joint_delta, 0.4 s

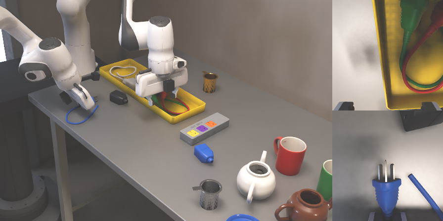R joints 23 41 29 113 -12 16 -38, 454 171 17, -1 36 -93, 100 3 0, 10. L joints 131 -34 -132 117 -41 39 -157, 669 381 79, 11 1 -99, 2 100 1, 80. Camera 1733 -436 861, -67 53 -53, 60 80 4

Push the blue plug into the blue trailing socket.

R492482510504506515500490 L585371470315431510487500
